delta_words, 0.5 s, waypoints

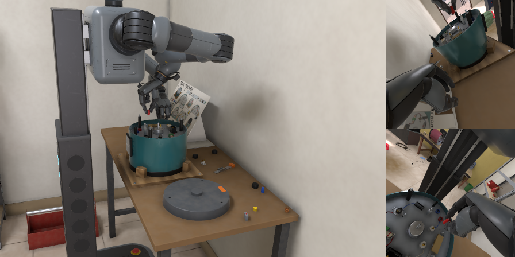R -175 430 1463, 0 100 0, -92 0 -39, 0, tips 17 36 123, 24 56 125, 6 45 64, -14 42 56. L -137 550 1703, 0 100 0, -52 0 85, 22, tips 17 -28 123, 25 -66 124, 6 -66 124, -13 -41 67. Base. Camera 682, 1 33 94, 100 -5 0

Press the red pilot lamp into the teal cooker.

R left 34 down 46 near 14 ccw 13t505517494i498482492m500500500r500500500 L near 1 open 1t500500500i500501500m500500500r500500500 B500500500
